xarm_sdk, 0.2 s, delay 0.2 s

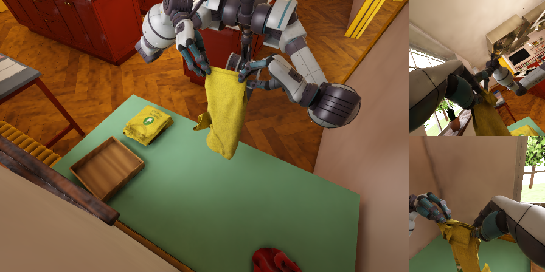R 735 96 572, 10 69 -71, 95 14 27, 0, tips 22 50 154, 29 68 156, 6 61 154. L 731 238 586, -2 -82 -58, 2 58 -82, 2, tips 23 -44 153, 30 -66 155, 5 -66 155. Base. Camera 1232 350 974, -51 -26 -82, -48 88 2
right.set_servo_cartesian([735.3, 95.6, 572.5, 159.5, -40.2, 111.8])
right.set_gripper_position(0)
right.move_thumb(21.7, 49.6, 154.2)
right.move_index(29.5, 68.3, 155.6)
right.move_middle(5.6, 61.1, 154.4)
left.set_servo_cartesian([730.8, 237.9, 586.0, -125.2, 0.3, 178.0])
left.set_gripper_position(14)
left.move_thumb(23.2, -43.9, 153.4)
left.move_index(30.0, -66.3, 155.3)
left.move_middle(5.2, -66.2, 155.0)
base.move(0.0, 0.0, 0.0)

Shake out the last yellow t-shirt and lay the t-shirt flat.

right.set_servo_cartesian([735.1, 95.2, 572.8, 159.4, -40.2, 111.8])
right.move_thumb(24.6, 77.8, 142.7)
right.move_index(28.8, 49.6, 147.8)
right.move_middle(6.6, 52.9, 150.0)
left.set_servo_cartesian([730.6, 238.3, 586.3, -125.2, 0.3, 178.1])
left.set_gripper_position(306)
left.move_thumb(21.6, -26.7, 153.0)
left.move_index(29.8, -89.5, 154.3)
left.move_middle(5.6, -89.6, 154.0)
base.move(-0.1, 0.0, 0.0)
